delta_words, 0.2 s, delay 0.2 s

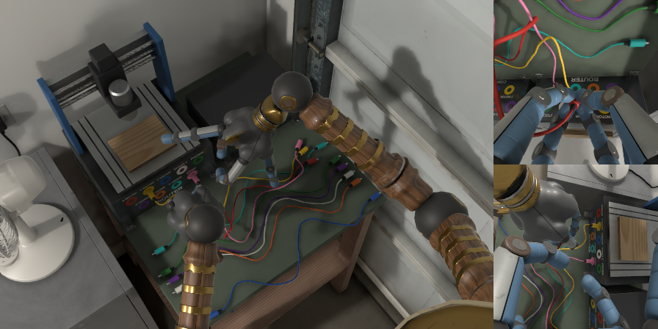R -100 1189 687, -57 81 -12, 1 15 99, 32, tips 0 -26 163, 142 0 161, 0 26 163, -146 0 158. L -183 1349 655, -22 82 53, -34 44 -83, 8, tips 0 13 179, 14 0 179, 0 -14 179, -13 0 179. Base. Camera 2301, -3 87 50, 100 3 0

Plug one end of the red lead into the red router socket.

R right 0 close 1t500501501i504500497m500501500r500500500 L left 32 down 8 near 11 tipnear 3 cw 11 tipleft 23 close 8t500478485i467500477m500531478r534500476 B500500500
